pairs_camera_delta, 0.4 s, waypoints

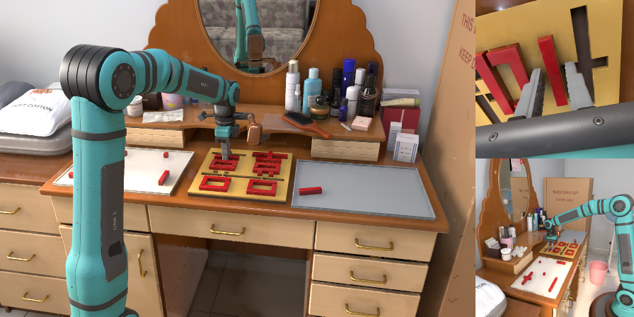R -38 -10 1416, 2 88 47, 18 -47 86, 26. Camera 696, -2 -88 -48

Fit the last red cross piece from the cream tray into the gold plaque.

position x=+0 y=-5 z=-3 rotation rx=+0.1 ry=+0.1 rz=-0.1
